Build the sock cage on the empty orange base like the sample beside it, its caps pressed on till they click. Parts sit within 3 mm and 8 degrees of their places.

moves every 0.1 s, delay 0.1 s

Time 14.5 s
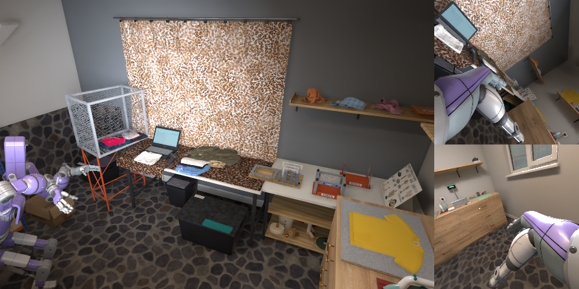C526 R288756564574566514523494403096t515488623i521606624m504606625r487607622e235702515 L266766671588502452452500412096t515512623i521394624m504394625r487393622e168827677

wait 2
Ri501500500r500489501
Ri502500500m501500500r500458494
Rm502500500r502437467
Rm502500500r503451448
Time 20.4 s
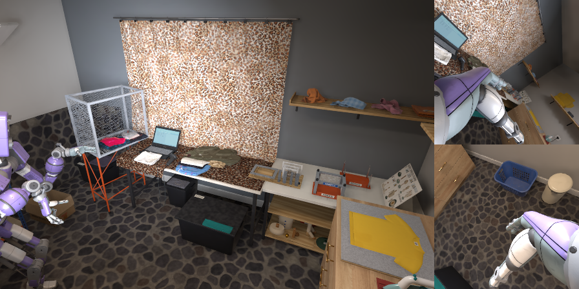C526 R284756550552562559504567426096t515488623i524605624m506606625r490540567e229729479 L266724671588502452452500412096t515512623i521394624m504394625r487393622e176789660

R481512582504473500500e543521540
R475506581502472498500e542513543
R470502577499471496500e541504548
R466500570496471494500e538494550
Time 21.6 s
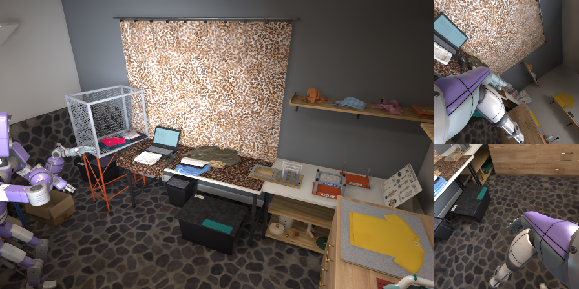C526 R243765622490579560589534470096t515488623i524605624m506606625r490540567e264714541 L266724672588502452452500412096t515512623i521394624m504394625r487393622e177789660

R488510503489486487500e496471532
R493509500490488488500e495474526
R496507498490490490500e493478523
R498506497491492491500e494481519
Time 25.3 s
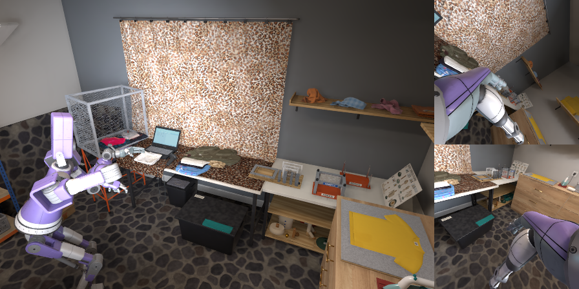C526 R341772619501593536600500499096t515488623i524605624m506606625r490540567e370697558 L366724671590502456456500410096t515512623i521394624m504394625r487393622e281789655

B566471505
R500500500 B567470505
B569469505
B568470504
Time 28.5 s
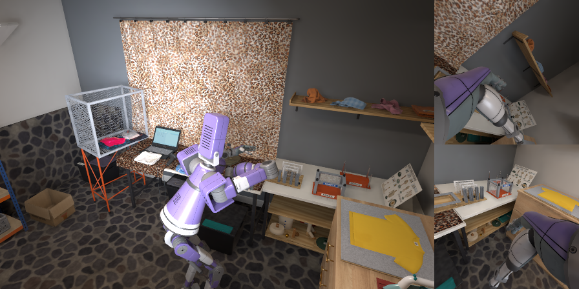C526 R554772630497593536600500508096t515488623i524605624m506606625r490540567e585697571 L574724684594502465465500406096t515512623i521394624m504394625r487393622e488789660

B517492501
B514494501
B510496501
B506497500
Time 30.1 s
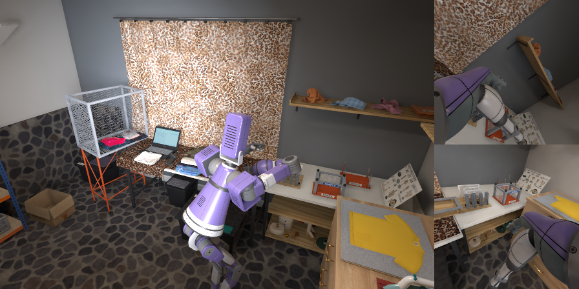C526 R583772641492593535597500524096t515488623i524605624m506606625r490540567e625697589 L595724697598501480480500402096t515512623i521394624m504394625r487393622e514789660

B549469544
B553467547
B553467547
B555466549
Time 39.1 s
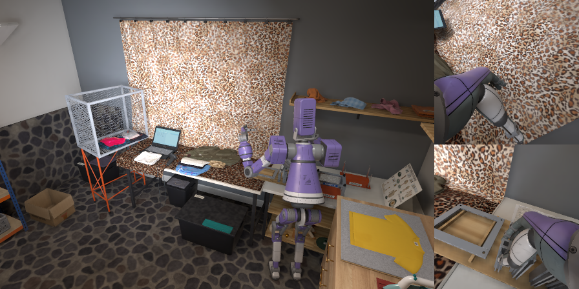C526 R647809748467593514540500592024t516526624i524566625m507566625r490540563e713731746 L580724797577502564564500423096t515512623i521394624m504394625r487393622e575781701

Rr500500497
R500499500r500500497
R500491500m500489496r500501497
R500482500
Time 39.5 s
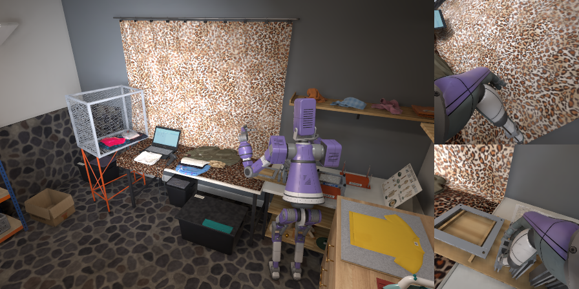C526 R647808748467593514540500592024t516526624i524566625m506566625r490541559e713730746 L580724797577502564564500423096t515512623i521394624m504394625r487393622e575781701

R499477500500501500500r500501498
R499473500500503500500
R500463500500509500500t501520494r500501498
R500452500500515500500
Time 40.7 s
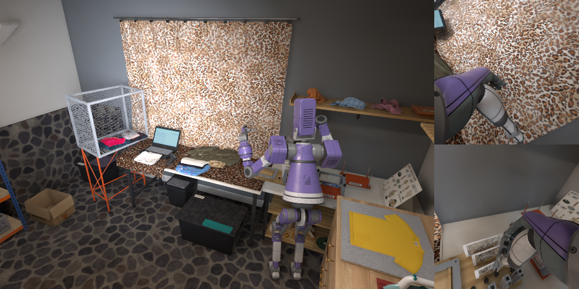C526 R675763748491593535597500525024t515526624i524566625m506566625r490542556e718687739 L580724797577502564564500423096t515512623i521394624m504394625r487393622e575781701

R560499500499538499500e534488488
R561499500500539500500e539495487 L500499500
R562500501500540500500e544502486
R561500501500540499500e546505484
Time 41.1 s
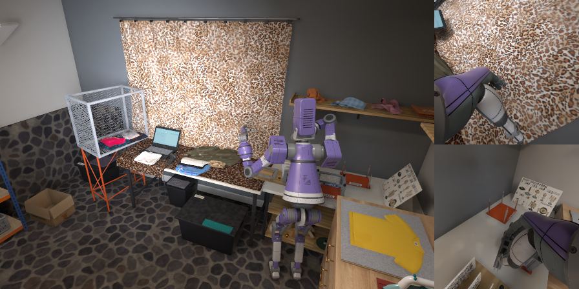C526 R703763749511593534595501468016t516531623i524563624m506562624r490542556e735684734 L580724797577502564564500423096t515512623i521394624m504394625r487393622e575781701

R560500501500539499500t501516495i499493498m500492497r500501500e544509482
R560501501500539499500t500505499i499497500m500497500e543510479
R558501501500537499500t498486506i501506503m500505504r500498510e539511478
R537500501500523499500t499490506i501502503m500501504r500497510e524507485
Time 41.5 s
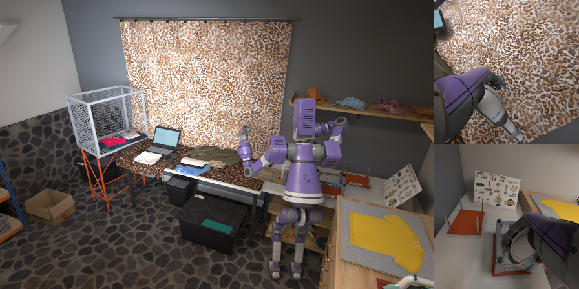C526 R729763749528593522562500421000t516543621i523558624m506556623r490542558e754688725 L580724797577502564564500423096t515512623i521394624m504394625r487393622e575781701

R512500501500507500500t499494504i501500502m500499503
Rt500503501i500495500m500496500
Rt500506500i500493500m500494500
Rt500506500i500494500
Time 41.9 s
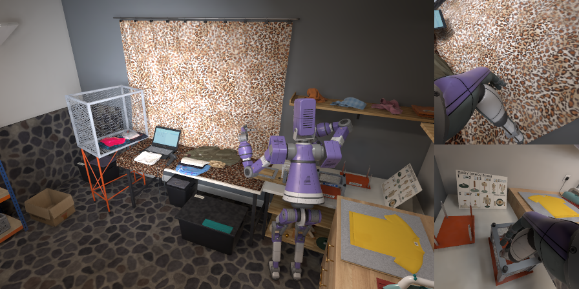C526 R732763749529593520556500417001t515539625i524556626m506553626r490540566e756689723 L580724797577502564564500423096t515512623i521394624m504394625r487393622e575781701

R500500500500500500500t500501500i500497500m500502500
R496496497499499502500t500492499i500507499m500509499
R489491492497498504500t500486500i500516501m500514500
R479491483494497509500t500483500i500515500m500517500
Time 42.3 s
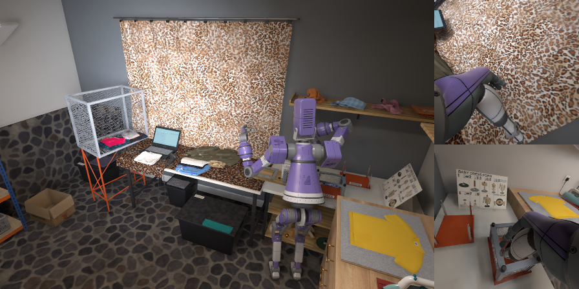C526 R730761747526595518558500418011t515534624i524561626m506560625r490540566e757688723 L580724797577502564564500423096t515512623i521394624m504394625r487393622e575781701

R468494475490495514500t500485500i500514500m500514500
R463498470487493517500i500508499
R459500467484492519500
R456501466482491520500e494505508
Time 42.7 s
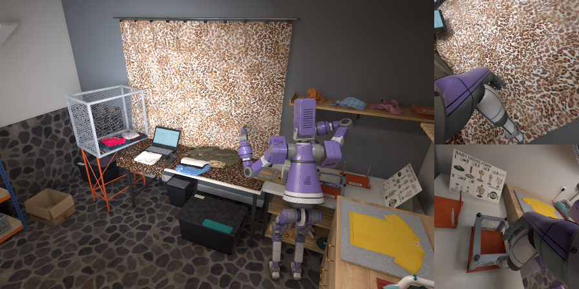C526 R714760734502600502565500424039t515520624i524574625m506574625r490540566e756689724 L580724797577502564564500423096t515512623i521394624m504394625r487393622e575781701

R455502469482490520500e489505512
R451503475483489517500
R447503481485488514500
R444505489488488510500
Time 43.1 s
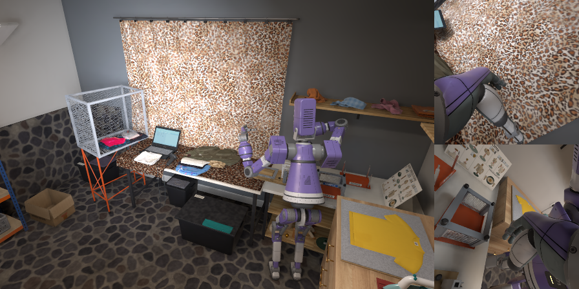C526 R692760722481595476577499436040t515519624i524574625m506574625r490540566e747692732 L581724797577502564564500423096t515512623i521394624m504394625r487393622e575781701

R441507497492488507500e448509529
R442511503496490504500e441510525
R444515507499491501500e440513520
R449522509501492500500e441516515
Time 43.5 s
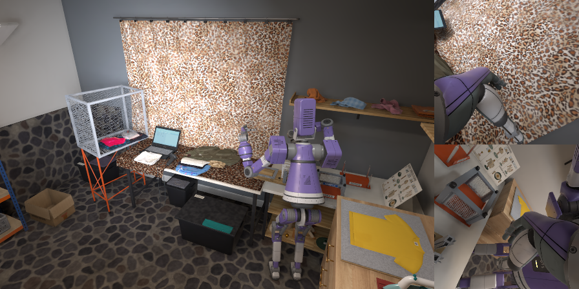C526 R667765721480592465586499450040t515519624i524575625m506574625r490540566e721697743 L580724797577502564564500423096t515512623i521394624m504394625r487393622e575781701

R458528509503493500500e449516509
R472529507503495500500
R486524506502497500500
R495514504
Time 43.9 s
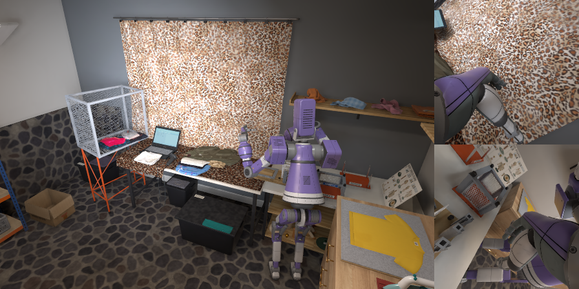C526 R654776724484593466590500457040t515519624i524574625m506574625r490540566e705704745 L580724797577502564564500423096t515512623i521394624m504394625r487393622e575782701

R499506502
R500501501
hold
hold
R502494501500504500500
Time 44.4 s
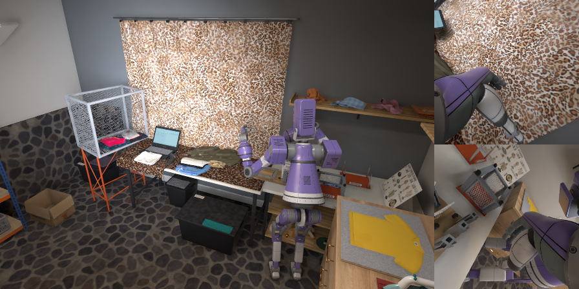C526 R654777725484593466590500457040t515519624i524575625m506574625r490540566e704705746 L580724797577502564564500423096t515512623i521394624m504394625r487393622e575782701

R503487503500511500500
R508489508500520500500
R515496515500528500500
R519505518500533500500
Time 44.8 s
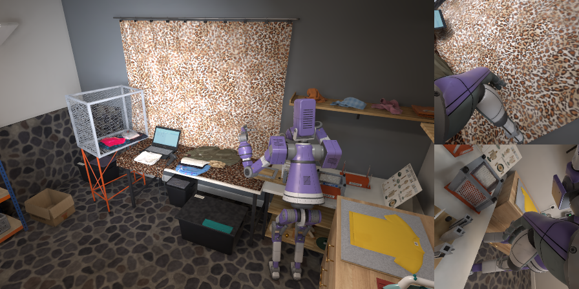C526 R657774729475593472574500433040t515519624i524574625m506574625r490540566e715703745 L580724797577502564564500423096t515512623i521394624m504394625r487393622e575782701

R518512516500536500500e543504494
R514517513500536499500e540505492
R511519511500537499500e537508491
R510523509500538500500e538510489
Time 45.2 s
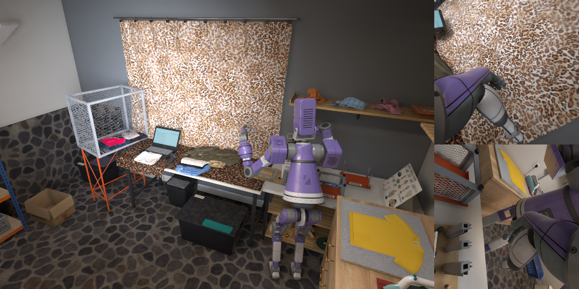C526 R663780736465593490527500404040t515519624i524575625m506574625r490540566e733706742 L580724797577502564564500423096t515512623i521394624m504394625r487393622e575781701

R508524507500537500500e535510488
R506526504500535500500e528510489
R504528503500533500500
R502525502500526500500
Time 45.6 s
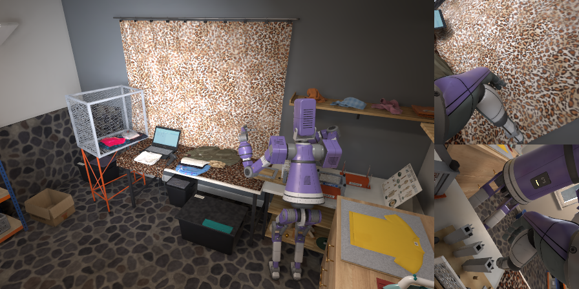C526 R666792739465593509474500403040t515519624i524575625m506574625r490540566e745710738 L580724797577502564564500423096t515512623i521394624m504394625r487393622e575781701

R501520501500517500500
R500512500500510500500
R500504500
hold
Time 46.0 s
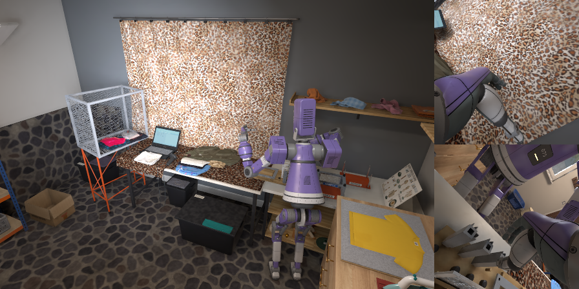C526 R666798739467593515458500409040t515519624i524575625m506574625r490540566e748712736 L580724797577502564564500423096t515512623i521394624m504394625r487393622e575781701

hold
R507504496501498500500
R513509494
R511516495500498500500
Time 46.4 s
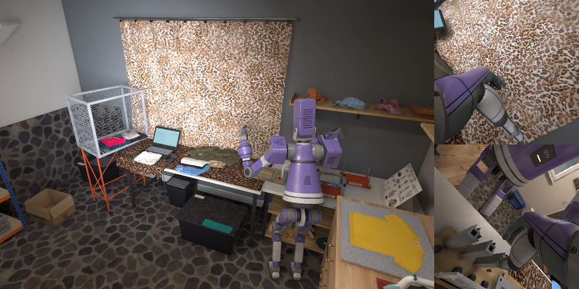C526 R669800738467593515459500409040t515519624i524575625m506574625r490540566e750713735 L580724797577502564564500423096t515512623i521394624m504394625r487393622e575781701

R507522497
R503522499
R501519499
R500510499
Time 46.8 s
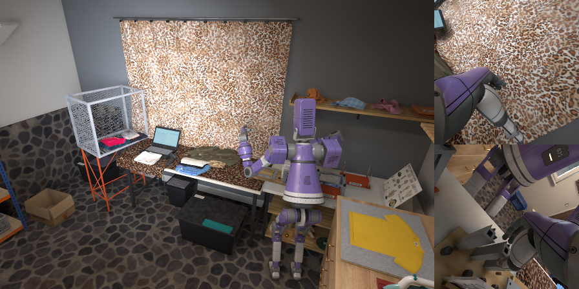C526 R671809737467593514460500408040t515519624i524575625m506574625r490540566e750719736 L580724797577502564564500423096t515512623i521394624m504394625r487393622e575781701

R500503500
hold
hold
Rt500504500i500497500m500497500
Rt500506500i500495500m500495500
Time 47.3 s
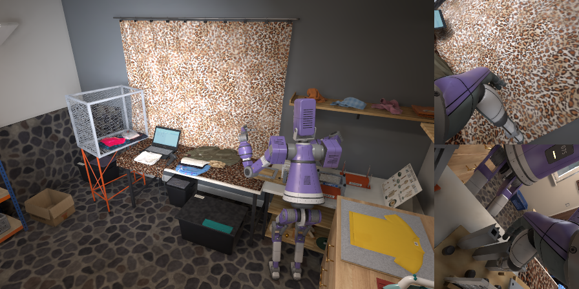C526 R671809737467593515460500408039t515520624i524574625m506574625r490540566e749720736 L580724797577502564564500423096t515512623i521394624m504394625r487393622e575781701

Rt500506500i500495500m500495500
Rt500505500i500495500m500495500
Rt500504500i500495500m500495500
Rt500499500i500495500m500495500
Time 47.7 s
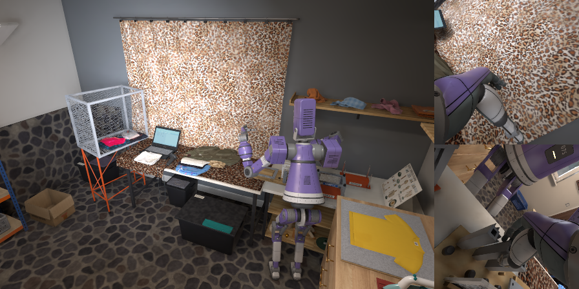C526 R671809737467593515460500408027t515525625i524568626m506567626r490540566e749720736 L580724797577502564564500423096t515512623i521394624m504394625r487393622e575781701

Rt500504499i500499499m500499499
Rt501513497i499496499m500497498r500500498
Rt502521494i499494498m500494497r500500497
Rt502520494i499491498m500492497r500500497
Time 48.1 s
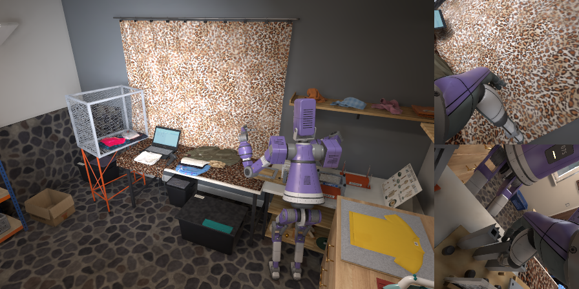C526 R671809737467593515460500408024t515527624i524567625m506567625r490540564e749720736 L580724797577502564564500423096t515512623i521394624m504394625r487393622e575781701

Rt501516496r500500497
Rt502511497m500496499r500500497
R500498500m500497499r500500497
R500491500r500501497
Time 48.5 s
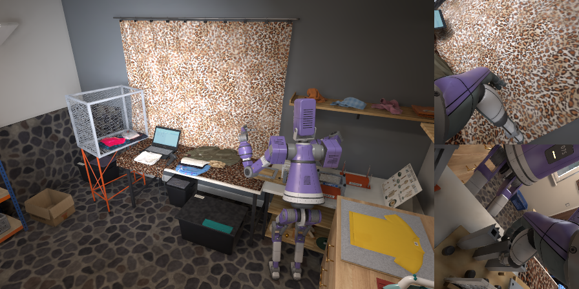C526 R671809737467593514460500408022t515529624i525568626m506564624r490540560e749719736 L580724797577502564564500423096t515512623i521394624m504394625r487393622e575781701

R500483500r500501497
R500478501500498500500
R500473500500496500500t502513497r500501498
R500463501500491500500t503515496i498489497m500496499
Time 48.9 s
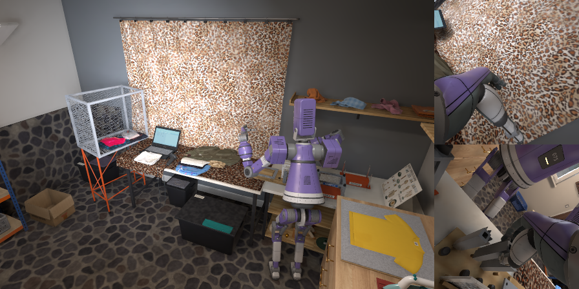C526 R671800737467593514463500407022t515529624i525568626m506564624r490541557e751714735 L580724797577502564564500423096t515512623i521394624m504394625r487393622e575781701

R500454501500484500500t503516495i498488496m500495498r500501499
R500447501500477500500t503517495i497487496r500501499e491472501
R504443502500472500500e488472502
R519450504500469500500m500496499e494478498
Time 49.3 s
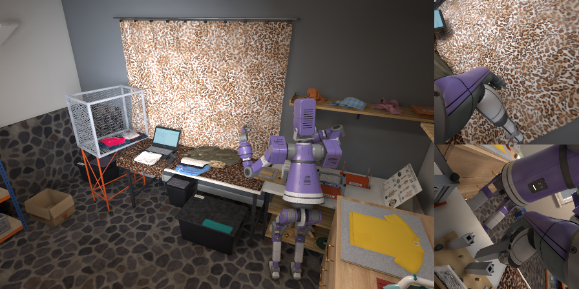C526 R672777737464593503494501400021t515529624i524568625m506563624r490543556e748702734 L580724797577502564564500423096t515512623i521394624m504394625r487393622e575781701

R536460506500466500500e500483495
R549473508500463499500
R555485509500461499500
R556492509499461499500
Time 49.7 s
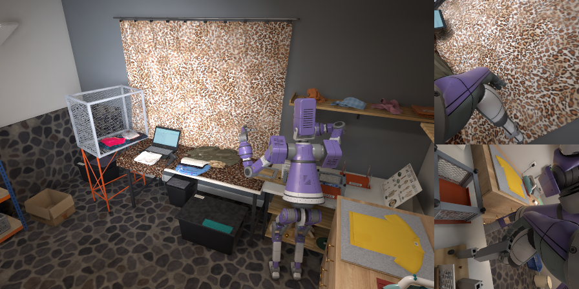C526 R691764740467593484546501411021t515529624i524568625m506563624r490543556e751698731 L580724797577502564564500423096t515512623i521394624m504394625r487393622e575781701

R556496508499460499500e510497492
R555499507500460499500e508490490
R553500507500460499500e511489487
R553500507500459499500e516491483
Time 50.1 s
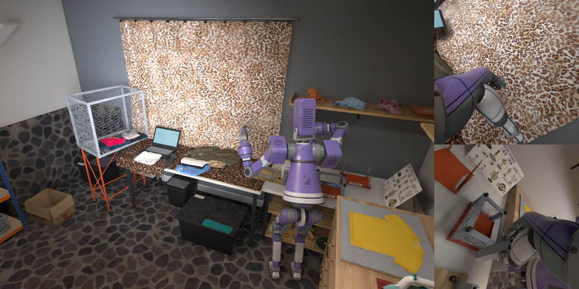C526 R715763742482593468588501453021t515529624i524568625m506563624r490543556e756695727 L580724797577502564564500423096t515512623i521394624m504394625r487393622e575781701

R553500507500460499500e519489478
R554501506500460499500e524492472
R554501506500460499500e532503466
R555501506501460500500e538514457
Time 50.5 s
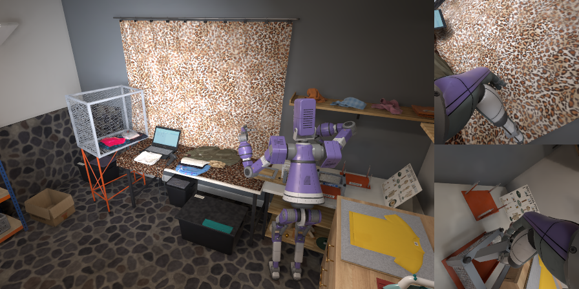C526 R739763745503593464599501510021t515529624i524568625m506563624r490543556e767693715 L580724797577502564564500423096t515512623i521394624m504394625r487393622e575781701

R558502506501459500500e543527446
R557502505501461500500e542541437
R558502505501463499500e536551431
R559504505501466499500e524549431
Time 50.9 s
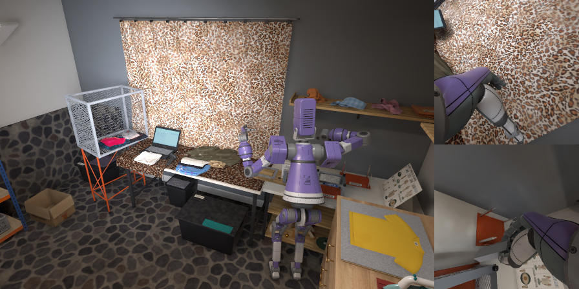C526 R765763748521594472578501563021t515529624i524568625m506563624r490543556e784709689 L581724797577502564564500423096t515512623i521394624m504394625r487393622e575781701

R560506504500468499500e513542434
R556511504501473499500e505533445
R550517504501477499500e500525457
R533520502501484499500e499512474
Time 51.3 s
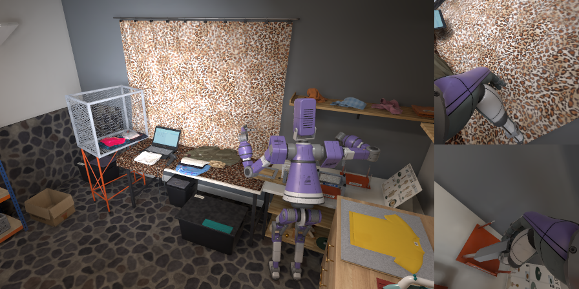C526 R789767751531594483546501589021t515529624i524568625m506563624r490543556e787723666 L580724797577502564564500423096t515512623i521394624m504394625r487393622e575781701

R515520501501491499500e498507487
R505512500
R501504500t503511497i499490497m500499500
hold
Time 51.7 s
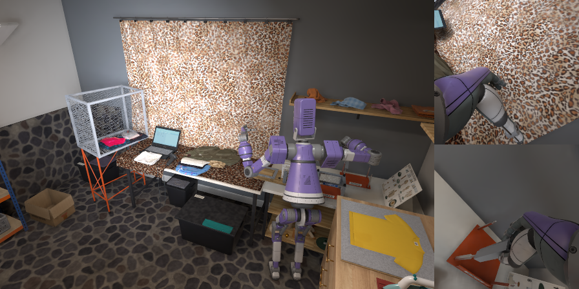C526 R793773751533593486539500592021t515529624i524568625m506563624r490543556e787725662 L580724797577502564564500423096t515512623i521394624m504394625r487393622e575781701

hold
Rt503512497
R501500499502502501500
R502500498503505502500
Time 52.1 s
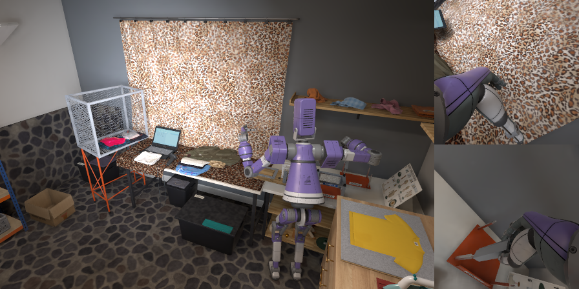C526 R793773751532594487540499592022t515529624i524568625m506563625r490543556e787725662 L580724797577502564564500423096t515512623i521394624m504394625r487393622e575781701

R502500498504506503500
R502501498504506503500
R501503498
R501505499
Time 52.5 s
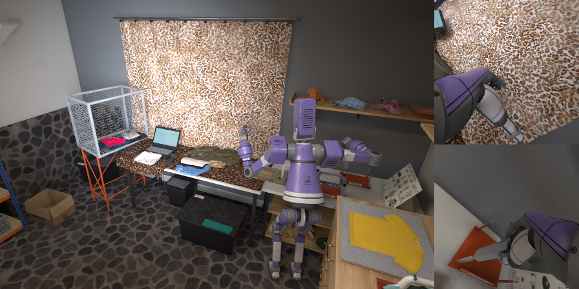C526 R793773750528595489547496588022t515529624i524568625m506563625r490543556e787726660 L580724797577502564564500423096t515512623i521394624m504394625r487393622e575781701

R500505500500500500500
R500505500
R500505500
R500505500
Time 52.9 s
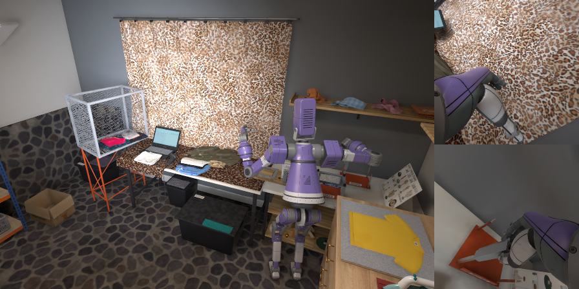C526 R794776750528595489547496588022t515529624i524568625m506563625r490543556e787726660 L580724797577502564564500423096t515512623i521394624m504394625r487393622e575781701

R500506500
R500506500
R500506500
R500505500
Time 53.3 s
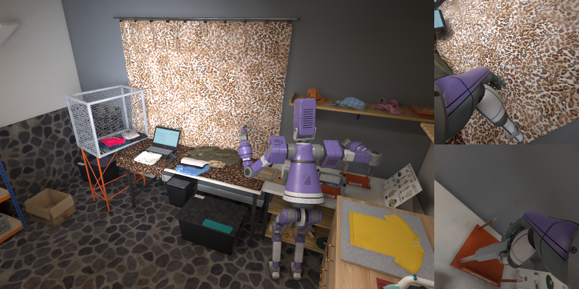C526 R794778750528595489547496588022t515529624i524568625m506563625r490543556e787726660 L580724797577502564564500423096t515512623i521394624m504394625r487393622e575781701

R500505500
R499505500
R499505500
R500505500
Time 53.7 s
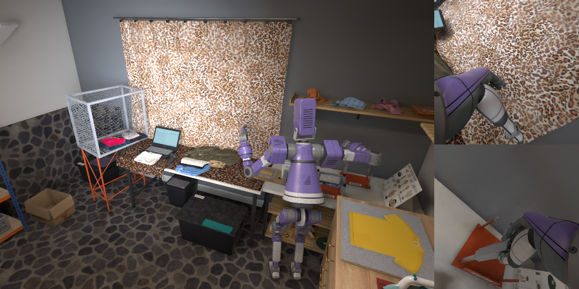C526 R793781750528595489547496588022t515529624i524568625m506563625r490543556e787725661 L580724797577502564564500423096t515512623i521394624m504394625r487393622e575781701

R500504500
hold
R500500500
hold
R500501500
R500509500
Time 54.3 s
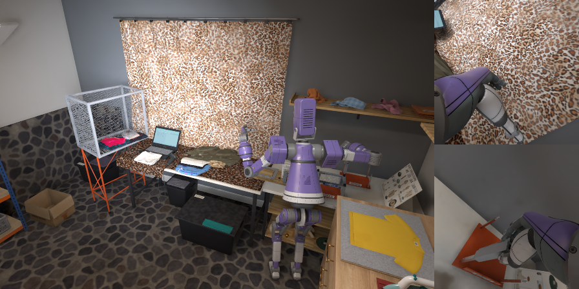C526 R793782750528595489547496588022t515529624i524568625m506563625r490543556e787725661 L580724797577502564564500423096t515512623i521394624m504394625r487393622e575781701

R500518500
R500524500
R501527500
R501528500
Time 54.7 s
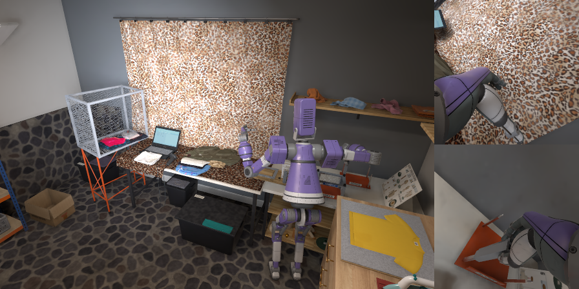C526 R794790750528595489547496588022t515529624i524568625m506563625r490543556e787724663 L580724797577502564564500423096t515512623i521394624m504394625r487393622e575781701

R500529500
R500528500
R500527500
R500523500
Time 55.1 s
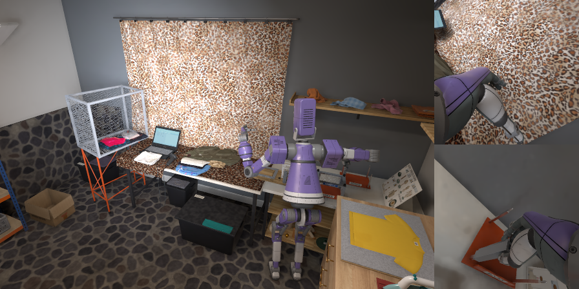C526 R794803750528595489547496588022t516528624i524568625m506563625r490543556e787723669 L580724797577502564564500423096t515512623i521394624m504394625r487393622e575781701

R500517500
R500509500
hold
hold
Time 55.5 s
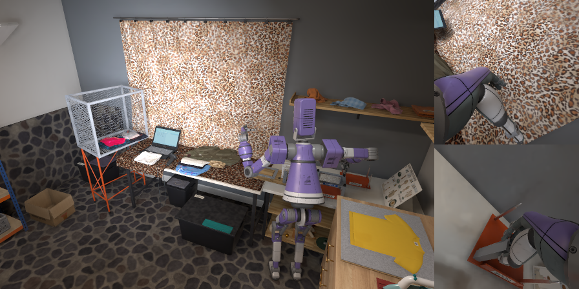C526 R794809750528595489547496588022t516528624i524568625m506563625r490543556e787723672 L580724797577502564564500423096t515512623i521394624m504394625r487393622e575781701

Rt501509498i498492498m501500500
Rt500503499i499497499m501500500
Rt500499500i500501500m500501500
Rt500499500i500501500m499501500
Rt500498500i500502500m499502500
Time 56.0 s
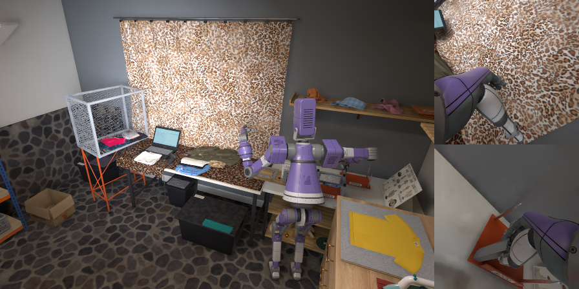C526 R794809750528595489547496588025t515527624i524569625m506564625r490543556e787723672 L580724797577502564564500423096t515512623i521394624m504394625r487393622e575781701

Rt500498500i500502500m500503500
Rt500494500i500505500m500508500r500499502
Rt500494500m500508500r500499505
Ri500502500r500499505
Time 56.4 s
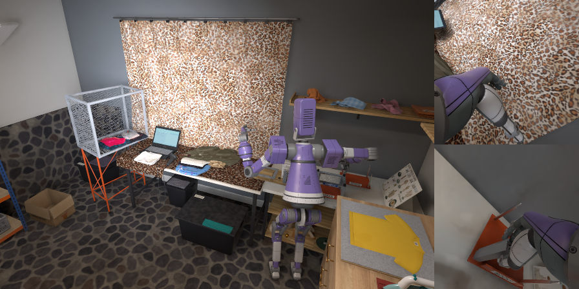C526 R794809750528595489547496588036t515522624i524574625m506571625r490542558e787723672 L580724797577502564564500423096t515512623i521394624m504394625r487393622e575781701

Rm500503500r500499506
Rr500499505
Rr500499504
hold
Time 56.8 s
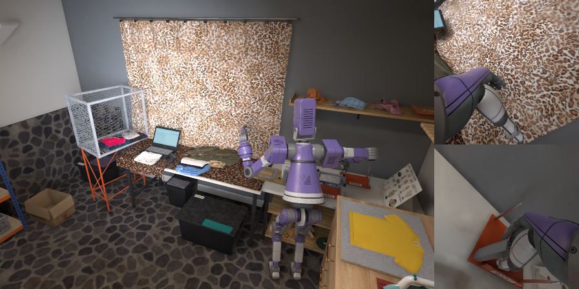C526 R794809750528595489547496588039t515520624i524574625m506574625r490540565e787723672 L580724797577502564564500423096t515512623i521394624m504394625r487393622e575781701

Rr500500501
R500499500
R500491500
R500482500
R500477500
